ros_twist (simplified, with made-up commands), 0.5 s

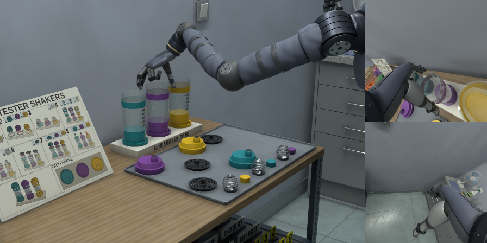R 588 -31 449, 0 0 -100, 100 0 0, 96, tips 15 -12 123, 21 106 124, 4 106 125, -13 107 122, -28 104 102. L 543 657 211, 1 0 -100, -12 -99 0, 96, tips 15 12 123, 24 -106 124, 6 -107 125, -10 -40 66, -21 -39 59. Base. Camera -1439 1007 738, 93 -21 -31, -22 -98 0

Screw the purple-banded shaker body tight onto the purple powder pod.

right_twist: {linear: {x: 0.000, y: 0.000, z: 0.000}, angular: {x: 0.00, y: 0.00, z: 0.00}}
right_gripper: {position: 0.096}
right_thumb: {thumb_x: 0.000, thumb_y: 0.000, thumb_z: 0.000}
right_index: {index_x: 0.000, index_y: 0.000, index_z: 0.000}
right_middle: {middle_x: 0.000, middle_y: 0.000, middle_z: 0.000}
right_ring: {ring_x: 0.000, ring_y: 0.000, ring_z: 0.000}
right_little: {little_x: 0.000, little_y: 0.000, little_z: 0.000}
left_twist: {linear: {x: -0.001, y: 0.001, z: -0.006}, angular: {x: 0.01, y: 0.00, z: 0.47}}
left_gripper: {position: 0.079}
left_thumb: {thumb_x: 0.000, thumb_y: -0.023, thumb_z: 0.002}
left_index: {index_x: 0.000, index_y: 0.029, index_z: 0.002}
left_middle: {middle_x: 0.002, middle_y: 0.027, middle_z: 0.000}
left_ring: {ring_x: 0.000, ring_y: 0.000, ring_z: 0.000}
left_little: {little_x: 0.000, little_y: 0.000, little_z: 0.000}
cmd_vel: {linear: {x: 0.000, y: 0.000}, angular: {z: 0.000}}
